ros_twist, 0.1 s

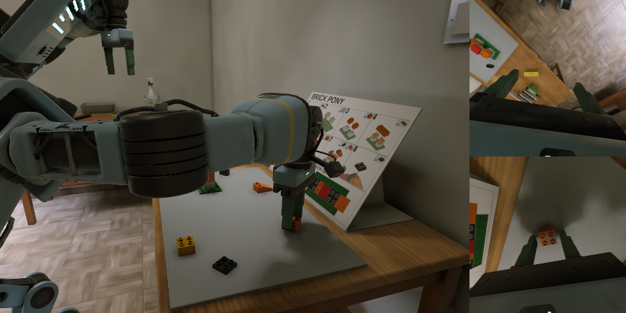R 476 -590 35, -1 0 -100, -100 -9 1, 45. L 478 52 334, 0 0 -100, 0 100 0, 110. Base. Camera -32 -850 347, 73 61 -30, 64 -77 0

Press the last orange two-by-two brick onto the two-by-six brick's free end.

right_twist: {linear: {x: -0.001, y: 0.003, z: -0.018}, angular: {x: 0.00, y: 0.00, z: 0.00}}
right_gripper: {position: 0.045}
left_twist: {linear: {x: 0.000, y: 0.000, z: 0.000}, angular: {x: 0.00, y: 0.00, z: 0.00}}
left_gripper: {position: 0.110}
cmd_vel: {linear: {x: 0.000, y: 0.000}, angular: {z: 0.00}}
